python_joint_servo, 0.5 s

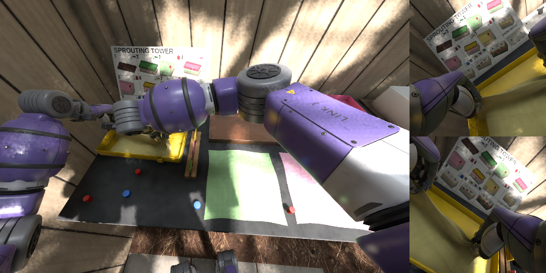R joints 110 2 -100 86 47 -89 108, 533 84 67, 0 0 -100, 95 -31 0, 2, tips 15 30 124, 21 45 124, 5 48 125, -12 47 122. L joints 63 32 -16 92 41 -80 -2, 603 252 80, 0 0 -100, -95 30 0, 2, tips 15 -43 121, 21 -58 124, 4 -61 124, -13 -57 122. Torso joints 408. Base. Camera 169 -16 483, 61 -13 -78, -21 -98 0
right.servo_j([1.921, 0.041, -1.754, 1.510, 0.821, -1.556, 1.878])
right.gripper.move(0.002)
right.move_thumb(0.015, 0.030, 0.124)
right.move_index(0.021, 0.045, 0.124)
right.move_middle(0.005, 0.048, 0.125)
right.move_ring(-0.012, 0.047, 0.122)
left.servo_j([1.094, 0.561, -0.273, 1.599, 0.718, -1.395, -0.031])
left.gripper.move(0.002)
left.move_thumb(0.015, -0.043, 0.121)
left.move_index(0.021, -0.058, 0.124)
left.move_middle(0.004, -0.061, 0.124)
left.move_ring(-0.013, -0.057, 0.122)
torso.move(0.408)
base.move(0.000, 0.000, 0.000)

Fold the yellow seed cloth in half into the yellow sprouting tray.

right.servo_j([1.912, 0.042, -1.755, 1.466, 0.813, -1.525, 1.849])
right.gripper.move(0.000)
right.move_thumb(0.016, 0.039, 0.122)
right.move_index(0.020, 0.040, 0.122)
right.move_middle(0.005, 0.045, 0.124)
left.servo_j([1.137, 0.530, -0.296, 1.527, 0.701, -1.371, -0.048])
left.gripper.move(0.000)
left.move_thumb(0.016, -0.044, 0.121)
left.move_index(0.021, -0.057, 0.124)
